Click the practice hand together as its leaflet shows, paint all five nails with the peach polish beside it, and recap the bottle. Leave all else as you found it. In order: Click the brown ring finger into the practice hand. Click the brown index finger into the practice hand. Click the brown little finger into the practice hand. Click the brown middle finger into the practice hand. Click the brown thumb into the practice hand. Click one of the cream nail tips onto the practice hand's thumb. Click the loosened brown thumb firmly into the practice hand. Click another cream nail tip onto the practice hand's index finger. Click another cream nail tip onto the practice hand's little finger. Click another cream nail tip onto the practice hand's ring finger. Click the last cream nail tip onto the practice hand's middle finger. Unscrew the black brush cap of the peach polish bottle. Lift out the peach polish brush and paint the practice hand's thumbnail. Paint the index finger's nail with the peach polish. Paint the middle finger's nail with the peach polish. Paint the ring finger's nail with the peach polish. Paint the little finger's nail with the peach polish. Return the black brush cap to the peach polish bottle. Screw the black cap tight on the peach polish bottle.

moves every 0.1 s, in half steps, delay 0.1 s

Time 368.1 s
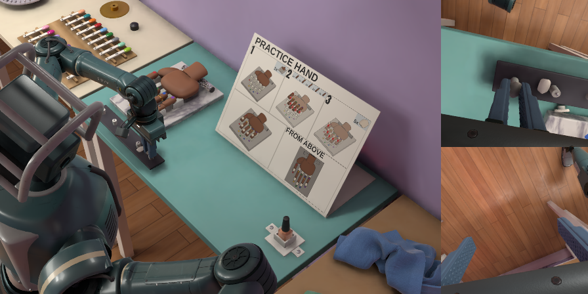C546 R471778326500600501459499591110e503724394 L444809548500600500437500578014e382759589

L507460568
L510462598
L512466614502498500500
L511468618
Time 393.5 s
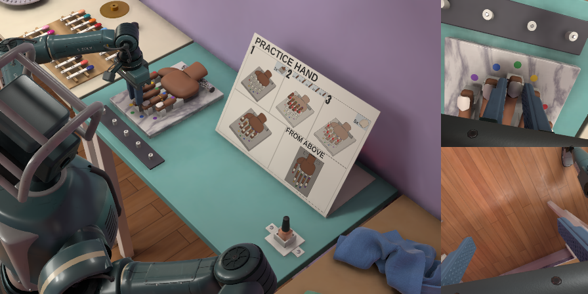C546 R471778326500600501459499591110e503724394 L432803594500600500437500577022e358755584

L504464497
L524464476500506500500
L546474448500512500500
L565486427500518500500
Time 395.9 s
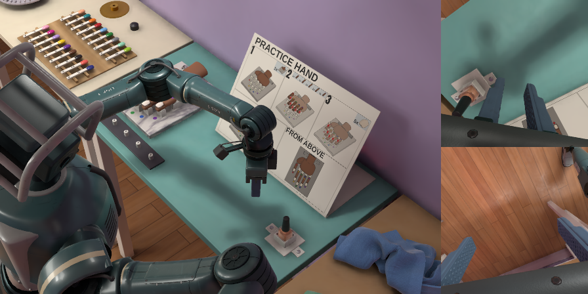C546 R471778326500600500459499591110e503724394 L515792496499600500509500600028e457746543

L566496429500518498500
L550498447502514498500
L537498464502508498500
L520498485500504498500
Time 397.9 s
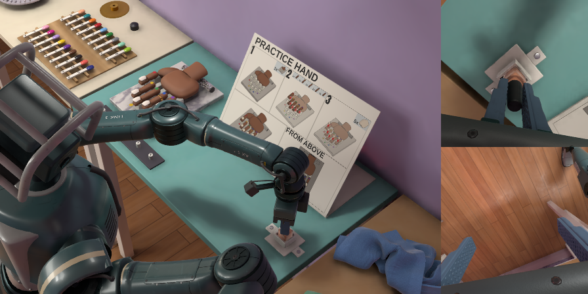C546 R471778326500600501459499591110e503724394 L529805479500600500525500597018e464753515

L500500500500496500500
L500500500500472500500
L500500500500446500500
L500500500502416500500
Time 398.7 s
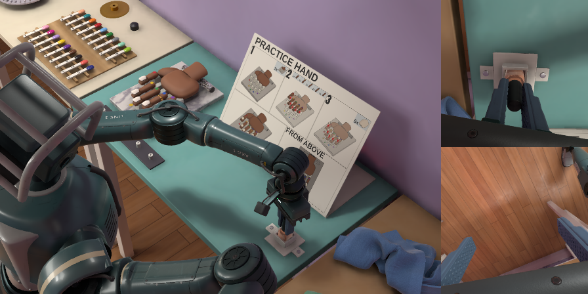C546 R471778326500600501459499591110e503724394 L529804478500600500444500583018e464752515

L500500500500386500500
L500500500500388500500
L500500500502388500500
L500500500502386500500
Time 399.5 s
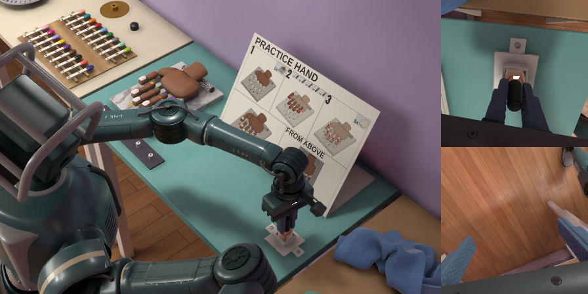C546 R471778326500600501459499591110e503724394 L529804478500600500421500439018e464752516

L500500500502388500500
L500500500500386500500
L500500500500386500500
L500500500500388500500
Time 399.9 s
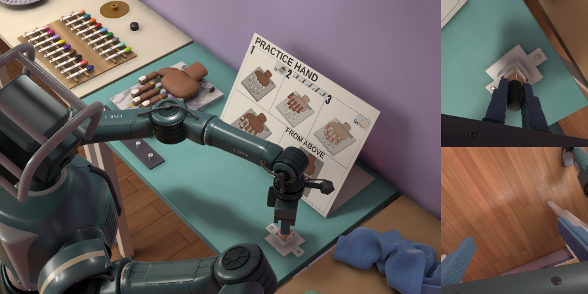C546 R471778326500600501459499591110e503724394 L529804478500600500490500401018e464751515

L500500500502386500500
L500500500502386500500
L500500500502386500500
L500500500500388500500
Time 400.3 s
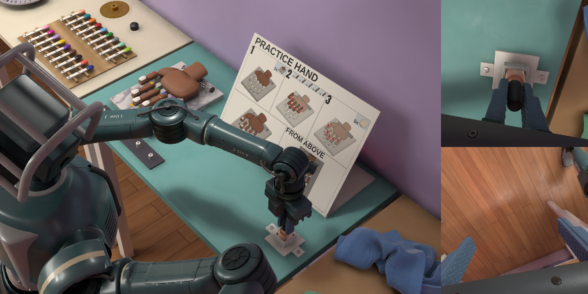C546 R471778326500600501459499591110e503724394 L529804478500600500565500424018e464751515

L500500500500388500500
L500500502500386500500
L500500500502386500500
L500500500502386500500
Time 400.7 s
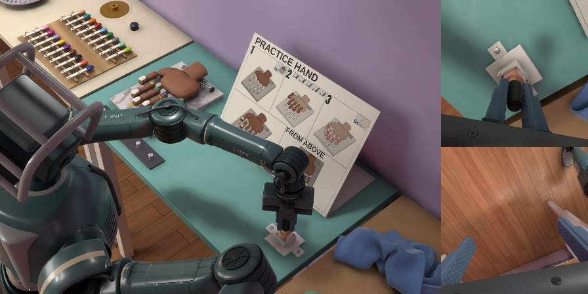C546 R471778326500600501459499591110e503724394 L529804478500600500600500495018e464751515

L500500500502392500500
L500500502500410500500
L500500502500434500510
L500500502500464500508
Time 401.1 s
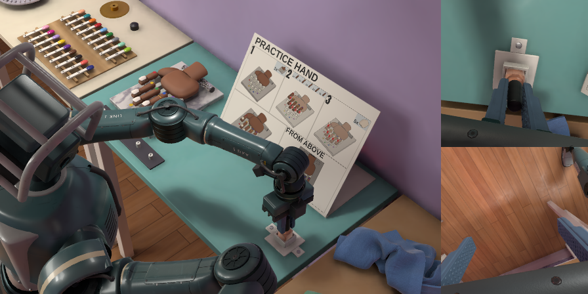C546 R471778326500600501459499591110e503724394 L529804478500600500579500561018e464750515

L500500500500486500500
hold
L500500498500508500500
L500500500500544500500
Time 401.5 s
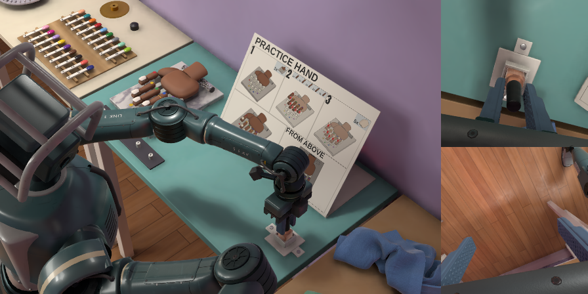C546 R471778326500600501459499591110e503724394 L529804478500600500573500568026e464750515

L500500500500582500500
L500500500500604500500
L500500500500608500500
L500500500500608500500
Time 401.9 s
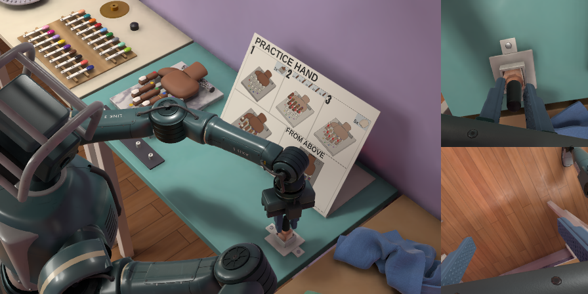C546 R471778326500600501459499591110e503724394 L529804478500600500600500508026e464751515

L500500500500608500500
L500500500498608500500
L500500500498606500500
L500500500500608500500
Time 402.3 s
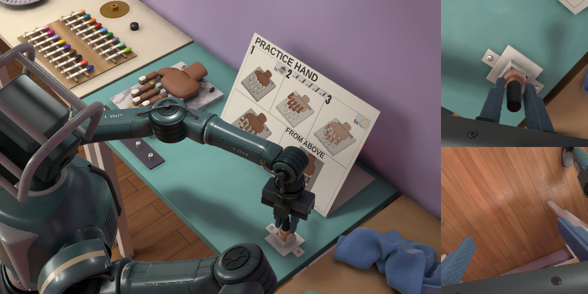C546 R471778326500600501459499591110e503724394 L529804479500600500577500436026e464751516

L500500500500608500500
L500500500500608500500
L500500500500606500500
L500500500500606500500
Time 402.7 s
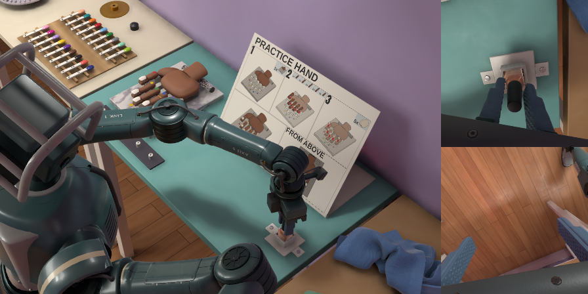C546 R471778326500600501459499591110e503724394 L529804479500600500520500402026e464751516

L500500500500608500500
L500500500500608500500
L500500500500608502500
L500500500500608502500
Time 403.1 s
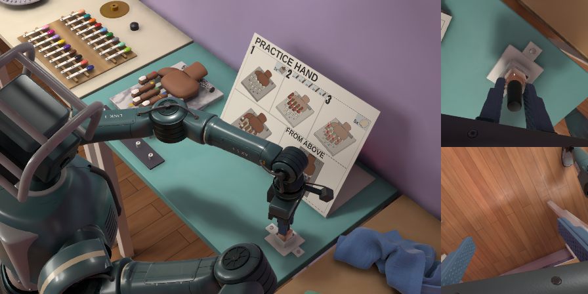C546 R471778326500600501459499591110e503724394 L529804478500600500446500416026e464751516

L500500500498606500500
L500500500498606500500
L500500500500608500500
L500500498500608500500
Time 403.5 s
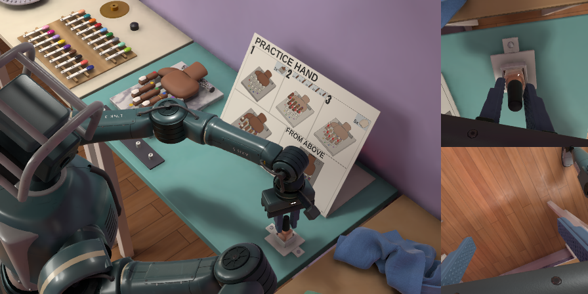C546 R471778326500600501459499591110e503724394 L529804479500600500403500477026e464751516

L500500500500606500500
L502500502500590500500
L500500500500570500500
L500500500500540502500
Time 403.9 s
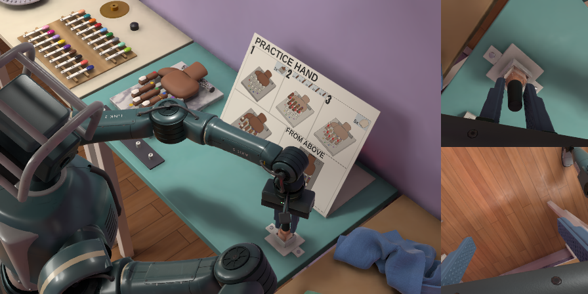C546 R471778326500600501459499591110e503724394 L530804479500600500411500545026e464752516

L500500500500516502500
hold
L500500500500500500482
L500500500
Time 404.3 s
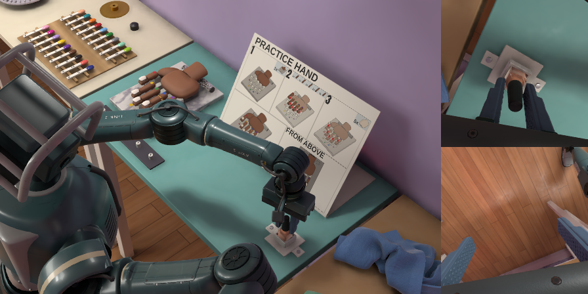C546 R471778326500600501459499591110e503724394 L529804478500600500417500556026e464752515

hold
hold
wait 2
L500500500500472500500
L500500500500442498500
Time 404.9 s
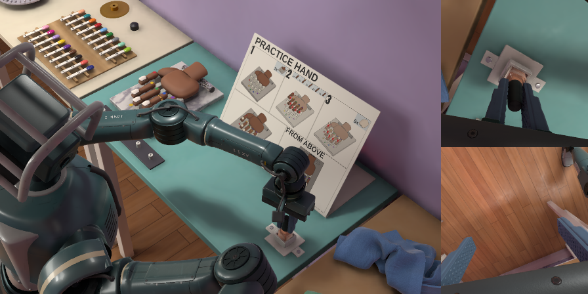C546 R471778326500600501459499591110e503724394 L529804479500600500417500556018e464752515

L500500500500416498500
L500500500500400500500
L502498500500390500500
L502498500502386500500
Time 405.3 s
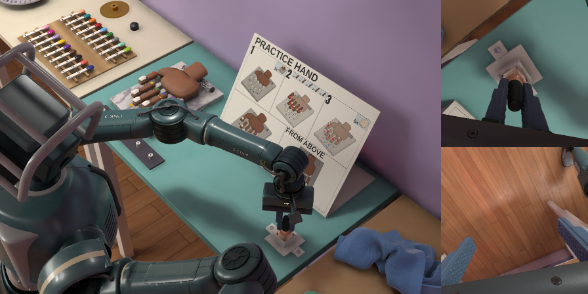C546 R471778326500600501459499591110e503724394 L529804479500600500400500504018e464752515

L500498500502388498500
L500500500502388498500
L500500500500388498500
L502500500500388500500
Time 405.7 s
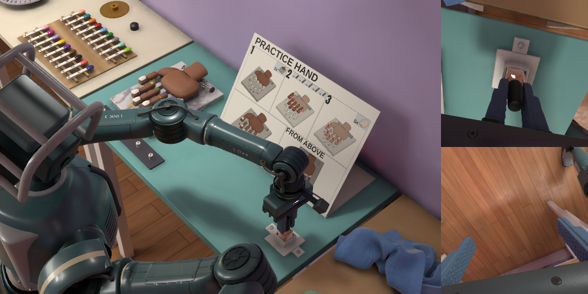C546 R471778326500600501459499591110e503724394 L529804478500600500428500431018e464751515

L502498500500386500500
L502498500502386500500
L500498500502388498500
L500500502502388498500
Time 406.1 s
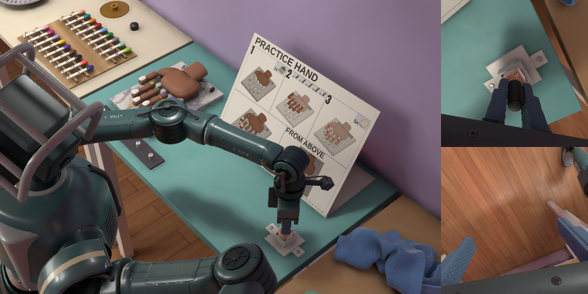C546 R471778326500600501459499591110e503724394 L529803478499600500501500400018e464751515

L500500502500388498500
L500500500500386500500
L500498500500388500500
L500498502502388500500
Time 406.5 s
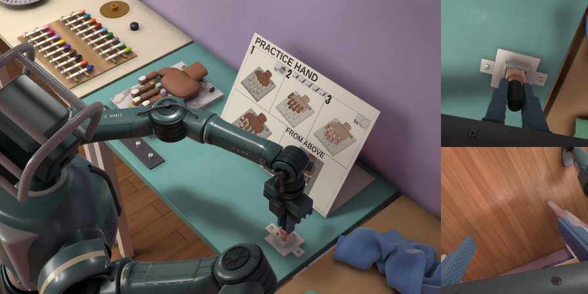C546 R471778326500600501459499591110e503724394 L529803478500600499573500431018e464750516

L500498502502386500500
L500500502502386500500
L500500502502388500500
L500500500500392500500
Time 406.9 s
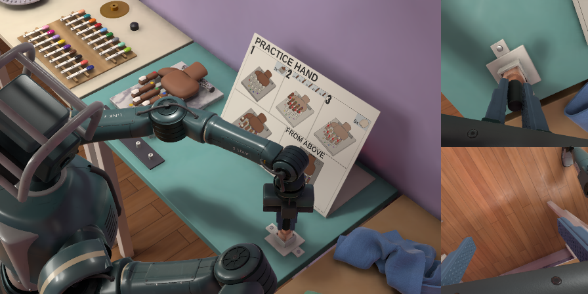C546 R471778326500600501459499591110e503724394 L529803478500600500600500506018e464750515

L500498498500410500500
L500498500500434500500
L500494500500464500500
L500488500
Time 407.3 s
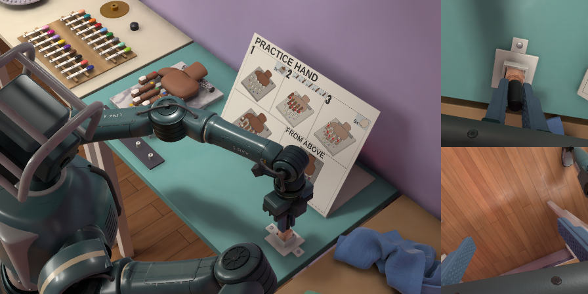C546 R471778326500600501459499591110e503724394 L530803479500600500577500564018e464749515

L500476500500498500500
L500466500
L500460498
L500458500
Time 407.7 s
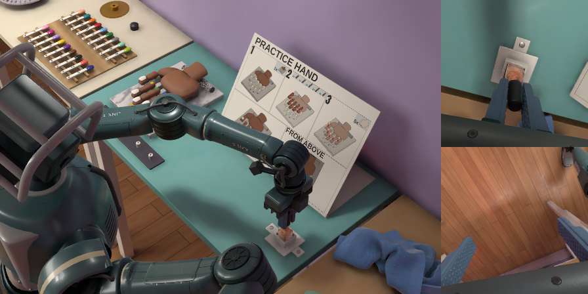C546 R471778326500600501459499591110e503724394 L530798479500600500572500569018e464747515

L500464500
L500474500
L500488500
hold
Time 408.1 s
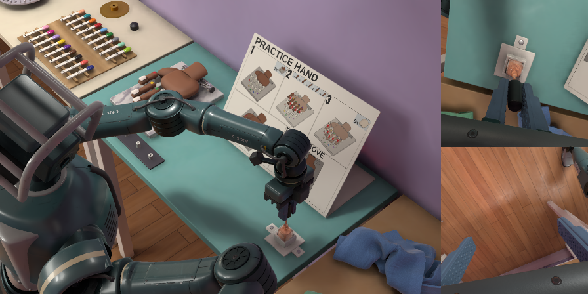C546 R471778326500600501459499591110e503724394 L529791478500600500573500569018e463743513

hold
hold
hold
hold
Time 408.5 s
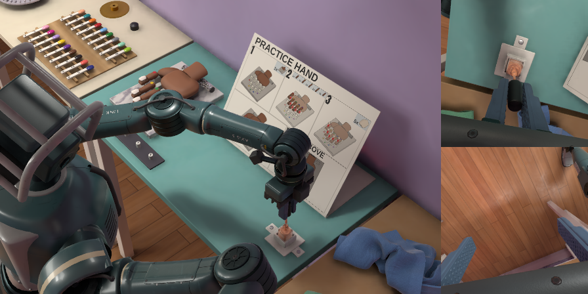C546 R471778326500600501459499591110e503724394 L529791478500600500573500569018e463743513

hold
hold
hold
hold
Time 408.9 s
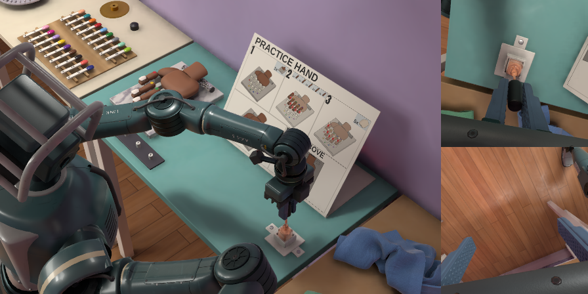C546 R471778326500600501459499591110e503724394 L529791478500600500573500569018e463743513

hold
hold
hold
hold
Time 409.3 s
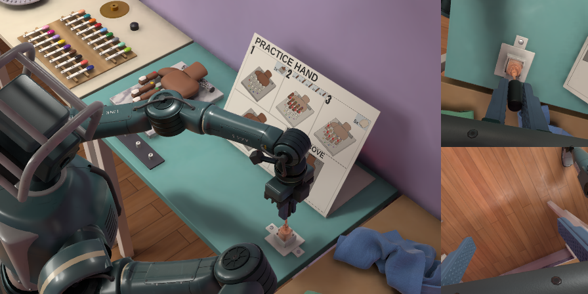C546 R471778326500600501459499591110e503724394 L529791478500600500573500569018e463743513

hold
hold
hold
hold
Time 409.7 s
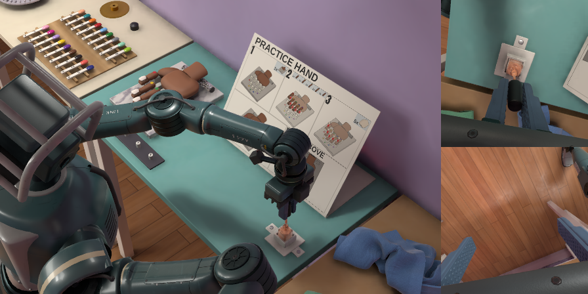C546 R471778326500600501459499591110e503724394 L529791478500600500573500569018e463743513

hold
hold
hold
hold
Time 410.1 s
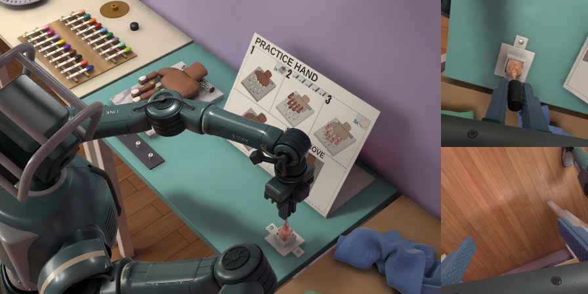C546 R471778326500600501459499591110e503724394 L529791478500600500573500569018e463743513

L487488518500522500500
L473478537500546500500
L462480555500566500500
L455492562498576502500
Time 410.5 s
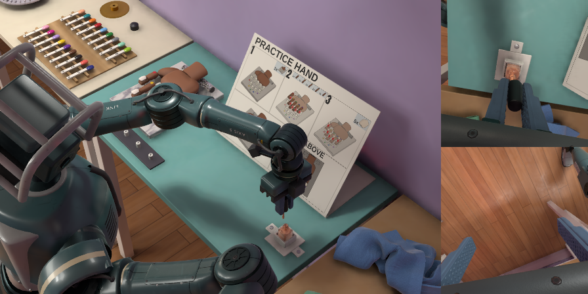C546 R471778326500600501459499591110e503724394 L527788482501600500582499557018e462741520

L452498566498582502500
L450500567500584502500
L450500565500584502500
L452500564500582502500
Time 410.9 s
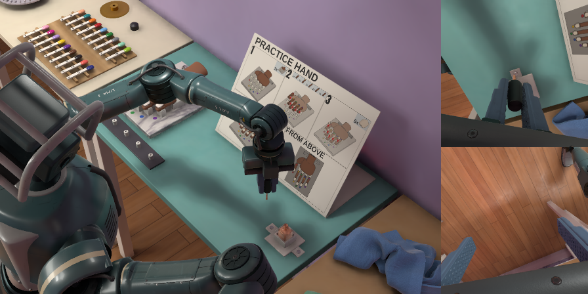C546 R471778326500600501459499591110e503724394 L517787495501600500600499503018e457741540

L452500564500582502500
L452500564500582502500
L452500564500582502500
L452500566500582500500
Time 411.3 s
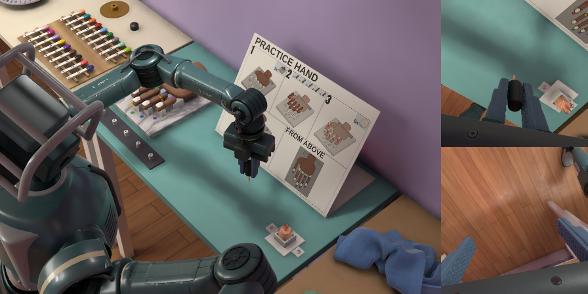C546 R471778326500600501459499591110e503724394 L507787509500600500584500446018e449742556

L452498566498582500500
L452498566498584502500
L452500564500584502500
L452500564500582500500
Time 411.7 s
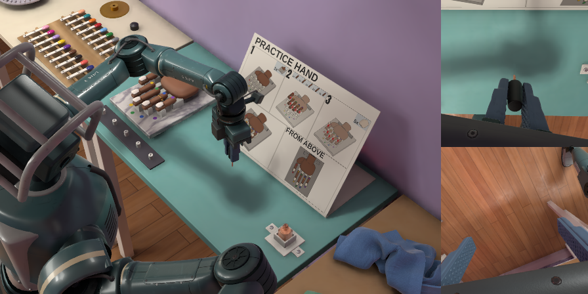C546 R471778326500600501459499591110e503724394 L497787523500600499539499408018e438744568

L452500564500582500500
L452500566500584502500
L452500564500584502500
L452498564500582502500
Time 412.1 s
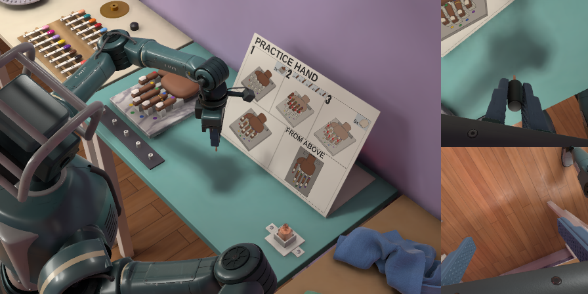C546 R471778326500600501459499591110e503724394 L487787537500600500481500402018e426747578

L452498564500582500500
L452500564500584500500
L452500566500584502500e433504523
L452500566500584502500
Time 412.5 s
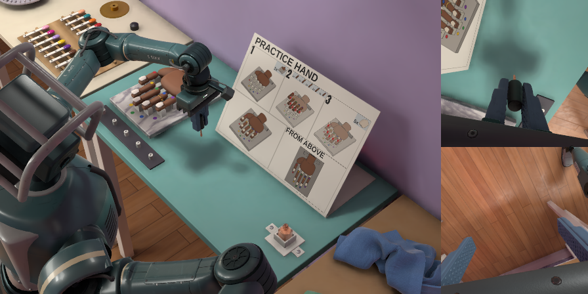C546 R471778326500600501459499591110e503724394 L478787550501600500429500430018e413749585

L452498564500584502500
L452498564500582500500
L452500564500582502500
L452500564500584502500
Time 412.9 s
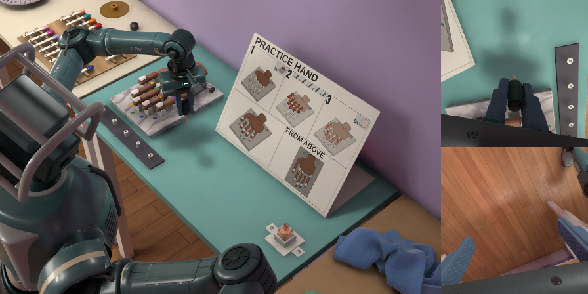C546 R471778326500600501459499591110e503724394 L468787564500600500402500482018e399751588

L452500566500584502500
L454500566500582500500
L455500562498580500500
L458500555500574502500
